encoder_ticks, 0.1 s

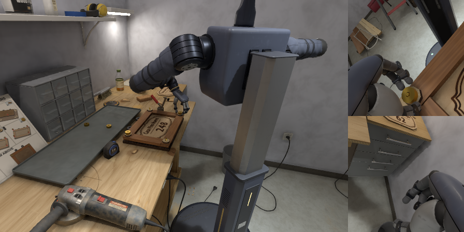R joints 45 92 -69 112 69 -31 20, 453 -430 163, 0 0 -100, 98 19 0, 18, tips 15 24 125, 15 69 126, 6 44 74, -9 40 66, -21 39 60. L joints 55 21 -76 79 95 -88 -96, 419 44 67, -1 1 -100, 86 51 0, 32, tips 20 -24 124, 24 -71 125, 5 -70 124, -10 -42 58, -22 -41 52. Torso joints 861. Base. Camera -551 576 586, 80 -40 -45, -43 -90 4
2559,3090,1264,3322,2833,1690,2274,18,15,24,125,15,69,126,6,44,74,-9,40,66,-21,39,60,2674,2289,1181,2949,3130,1048,954,32,20,-24,124,24,-71,125,5,-70,124,-10,-42,58,-22,-41,52,861,0,0,2048

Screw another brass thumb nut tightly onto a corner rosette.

2559,3090,1264,3322,2832,1690,2274,18,15,25,125,15,69,126,6,44,75,-10,40,66,-21,39,59,2641,2338,1214,3007,3114,1132,1089,39,17,-19,125,24,-73,125,6,-74,125,-10,-40,63,-21,-39,58,861,0,0,2048
